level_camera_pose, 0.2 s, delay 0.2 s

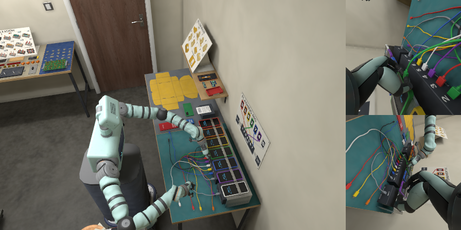R 77 1410 648, 56 82 -11, 19 0 98, 11, tips 15 23 91, 14 56 92, 6 37 63. L 204 1506 959, 49 87 9, -14 -2 99, 2, tips 18 -28 90, 16 -49 91, 5 -38 52. Base. Camera 1635, -3 75 67, 100 3 0
R519852412556582489519500598011t500500500i500500500m500500500 L551877490549587509486498599002t500500500i500500500m500500500 B500500500

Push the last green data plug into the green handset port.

R519853412556582489519500598010i500499500 L552877490549587509486497599000t499483490i503515490
